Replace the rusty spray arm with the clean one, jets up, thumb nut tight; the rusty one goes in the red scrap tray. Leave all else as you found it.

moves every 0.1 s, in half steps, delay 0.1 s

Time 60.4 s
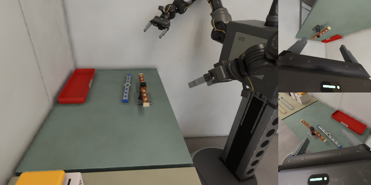C531 R521568540442554438420480557110e619502589 L560586402445566551421477444110e617555310

hold
B500500506
B500500519
L500500498 B500500537
R499498494 B500500552
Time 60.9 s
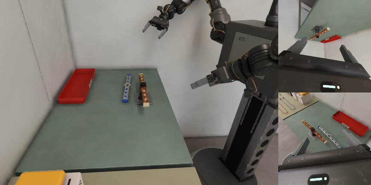C531 R517568533446554435417480553110e612502587 L563586397442566548424477439110e625555308

L501500494 B500500561
B500500560
R500500500 B500500554
B500500541
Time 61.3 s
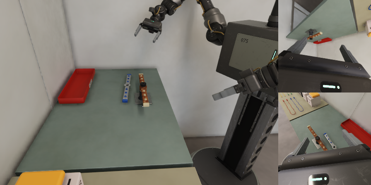C531 R506568504458554427409480537110e590502576 L576586380434566537436477427110e653555304

B500500524
R501500504 L499500504
R501500506
hold
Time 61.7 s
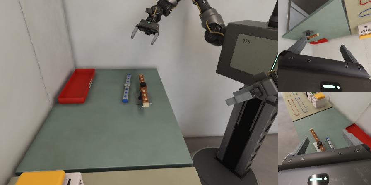C531 R504568498461554425408480533110e585502573 L580586377433566534439477424110e659555304

hold
hold
hold
hold
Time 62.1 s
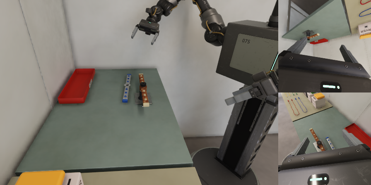C531 R504568499461554425408480533110e586502573 L580586377433566534439477424110e659555304

R500502500
R500506500496502497500
R498512500495502495500e493522515
R498518500493502495500e490534523
R499524496491502494500e488540526
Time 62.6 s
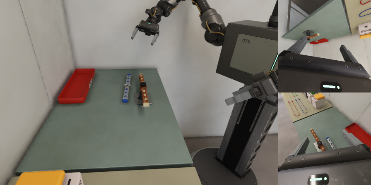C531 R504570499462553424408483535110e584506576 L580586377433566534439477424110e659555304

R499528492489504492500e485546528
R498534488488504488500e479556529
R499538482488502488500e475564528
R501542472486500488500e469574527
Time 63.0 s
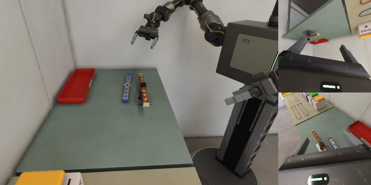C531 R504577497464549421408493538110e580518582 L580586377433566534439477424110e659555304

R504546462486498486500e462582524
R508548451487496484500e455588517
R512546439487494482500e450590508
R516546426487492482500e443594499
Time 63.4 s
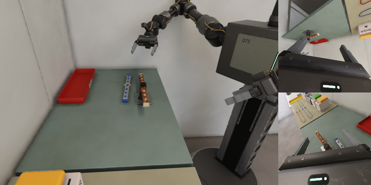C531 R505586489469544416407505537110e573532586 L580586377433566534439477424110e659555304

R522544415488488484500e437596489
R530538404490484484500e431594476
R538532393492482485500e424588459
R545526386494478487500e422584446
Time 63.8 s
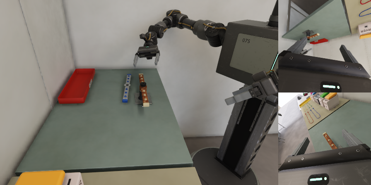C531 R511596468485539409406523525110e555558581 L580586377433566534439477424110e659555304

R555518379496474489500e416574433
R565512379499472492500e416566417
R572504382503470496500e417548403
R582502386506468501500e420536393
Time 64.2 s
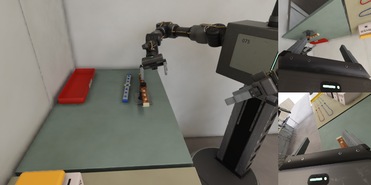C531 R523600441507538408405530506110e537572563 L579586377433566534439477424110e659555304

R585496391507468505500e424520382
R592494398511468510500e431508377
R592492412512468514500e441492377
R592492422512468516500e450476372
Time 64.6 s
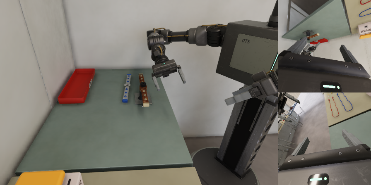C531 R543599418526545414405525484110e522574536 L579586377433566534439477424110e659555304

R590494432513468520500e459464367
R585496443514470525500e472460376
R579498452514472527500e482450377
R573502462513474529500e491444383
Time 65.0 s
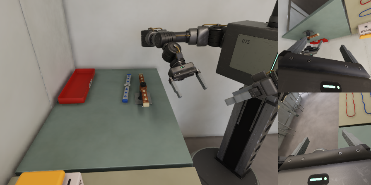C531 R562598403537558427408512463110e515565508 L579586377433566534439477424110e659555304

R564502470511478530500e502446393
R557500475509480530500e511438400
R550506482511482530500e513444409
R539504484510482528500e520448418
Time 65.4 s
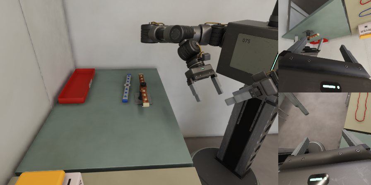C531 R576599397533572439414496448110e517553486 L580586377433566534439477424110e659555304

R533506487508486526500e522450431
R526504492506488525500
R521504495504488523500
R515502494505490519500
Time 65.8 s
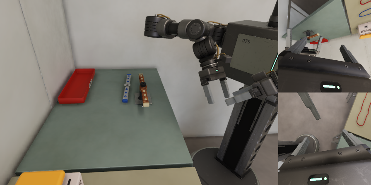C531 R583600395524581446423482439110e522543472 L580586377433566534439477424110e659555304

R511502496504494515500
R509502497502496512500
R506502499501496508500
hold
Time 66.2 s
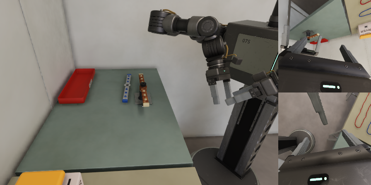C531 R585601394517584449428475435110e525539466 L580586377433566534439477424110e659555304

hold
hold
B501500498
B504500490
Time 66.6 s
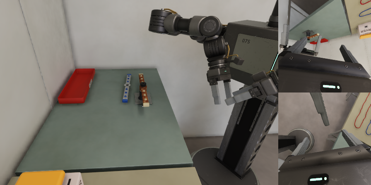C531 R585601394517584449429475435110e525539466 L580586377433566534439477424110e659555304

B509500478
R496500501 B514500465
L491502503 B518499454
B522499445
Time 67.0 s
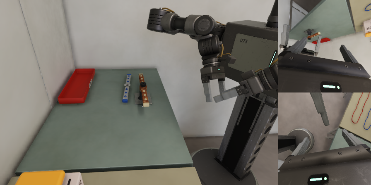C531 R574601398512584448422475442110e522539477 L567586382437566541432477431110e638555302

R497500504500502500500 B525499438
B528498431
L500500502 B529498427
B531498424
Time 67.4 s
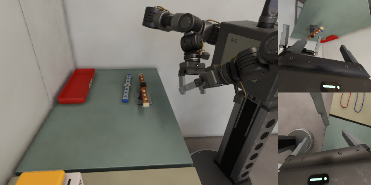C531 R553601412500584446412475460110e518538499 L543586397446566553419477446110e596555304

B531498424
R500500502 B530498425
B528498430
B526498435
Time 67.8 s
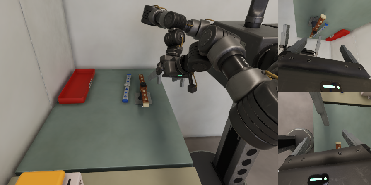C531 R535601429490584447406475479110e518538519 L522587417458566563410478464110e561555313

B523498444
B520499452
B516499462
B511499473
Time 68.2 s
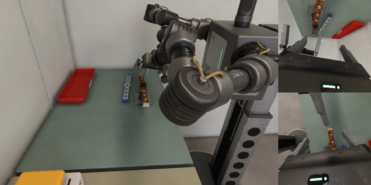C531 R522601447481584450403475496110e523539541 L507587438470566569405478480110e522555331

R503498496 L503498496 B506499485
R503498494502498500500 L503498494
R505498495 L505498495
R503498496500500500500
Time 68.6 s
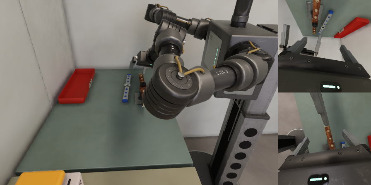C531 R521601449480585451403475497110e523538543 L506586440472566570404477483110e518555333

R500500502
hold
hold
hold
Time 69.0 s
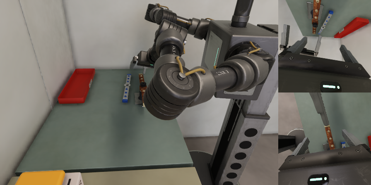C531 R521601450480585451403475497110e524538543 L506586441472566570404477483110e518555333

hold
R490502521500500498460 L500508510491506505460 B500500500
R476504545501500496460 L500518526480514509460
R462506571499498494460 L501526545470524511460e463456577
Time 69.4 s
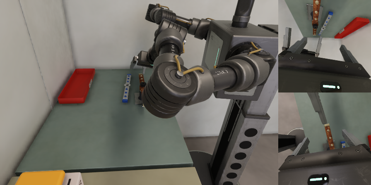C531 R520601452480585451403476497103e524539545 L506588441473568568404474487110e517554335

R453506589499498492465 L503534555461532514460e462436597
R452506595500498490500 L503534555459536515460e468428604
R452508593502498490500 L504534551459536513474e474436609
R453508589501500492500 L504534547462536510500e484440609
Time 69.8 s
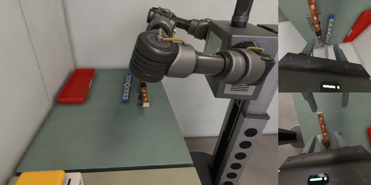C531 R508603474488586450401484496061e533546567 L506596454480585549409465523051e508539361

R450506591501500492500 L502534547462540508500e491446612
R448508595502498490500 L502534551463542506500e501446616
R450508595502498490500 L503534553465542504500e505460616
R450506593501500492500 L504534551465544500500e509478619
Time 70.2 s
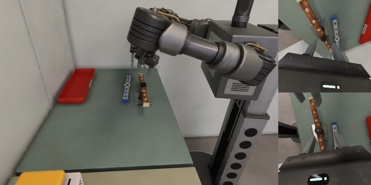C531 R497605494495587451401491494061e539547576 L507604465489595528424473559051e507528386

R451506589501500492500 L504534549466544498500e516480620
R451508589502498490500 L502540547468544497500e526480622
R453506587501498492500e499478492 L503544545470540495500e529494616
R462506571501500494500e496472487 L502546535479532494500
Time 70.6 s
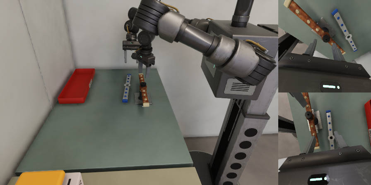C531 R488606512500587451400497494061e541546578 L507611475497600509444491582051e510525406

R471502552501500496500e492478485 L502544523487520496500
R481500529e494482487 L501532508494510499500
R490500512502500498500 L500518500
R497500504
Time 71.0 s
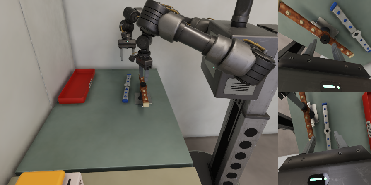C531 R482606522503587451400500493061e540541575 L507620479500600500456500590051e513529421

hold
L500500500
hold
L500504500500500498496
